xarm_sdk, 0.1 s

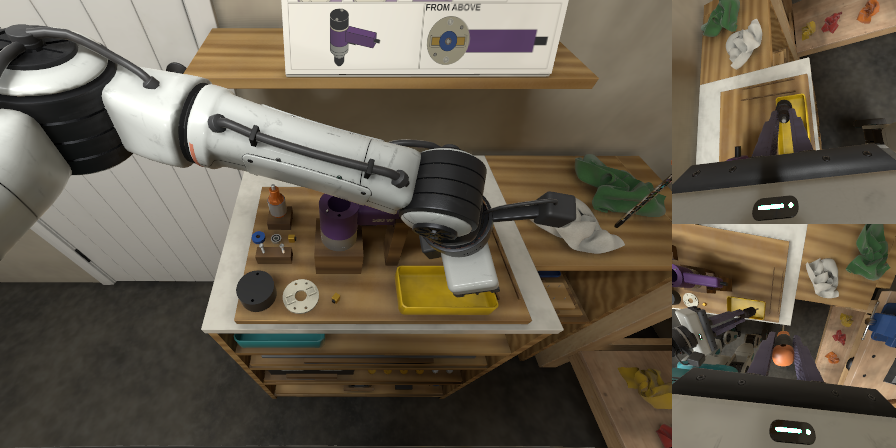R 404 -373 391, 0 0 -100, 0 -100 0, 33. L 386 -212 157, 25 -48 -84, -97 -6 -25, 19. Base. Head 0 52. Camera 145 0 561, 62 0 -79, 0 -100 0
right.set_servo_cartesian([403.5, -373.4, 390.7, 180.0, 0.0, -0.1])
right.set_gripper_position(216)
left.set_servo_cartesian([385.8, -211.6, 157.4, -163.6, -28.6, -94.4])
left.set_gripper_position(129)
base.move(0.0, 0.0, 0.0)
head.move(0.1, 52.0)

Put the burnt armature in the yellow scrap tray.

right.set_servo_cartesian([403.3, -373.2, 390.8, 180.0, 0.0, -0.1])
right.set_gripper_position(1)
left.set_servo_cartesian([386.8, -213.5, 148.4, -163.4, -28.7, -94.5])
left.set_gripper_position(0)
head.move(0.1, 51.9)
